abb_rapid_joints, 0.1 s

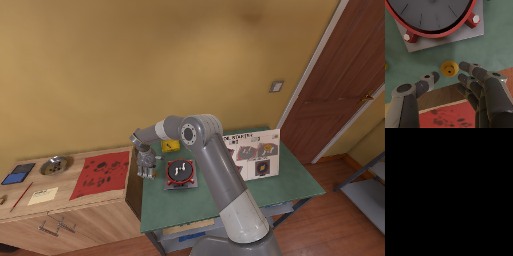R joints -31 55 29 80 -47 61 -125, 487 485 60, 0 0 -100, -100 6 0, 42, tips 0 -34 176, 30 31 178, 0 32 178, -30 32 178. Torso joints 794. Base. Camera 23 168 851, 74 11 -66, 14 -99 0
MoveAbsJ [-30.5,55.3,28.7,80.3,-46.6,60.9,-125.5], vmax, fine, tool0;
g_MoveTo 42.5;
Set_thumb [0.0,-34.2,175.9];
Set_index [30.3,31.3,177.7];
Set_middle [0.0,31.6,178.0];
Set_ring [-30.3,31.5,178.0];
Set_torso [793.9];
Set_base [0.0,0.0,0.0];

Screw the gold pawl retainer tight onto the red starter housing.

MoveAbsJ [-30.8,57.0,28.2,80.0,-46.8,59.1,-124.5], vmax, fine, tool0;
g_MoveTo 42.6;
Set_thumb [0.0,-34.5,176.0];
Set_index [30.3,30.8,177.8];
Set_middle [0.0,31.1,178.1];
Set_ring [-30.3,32.0,178.1];
Set_base [0.1,0.0,0.0];
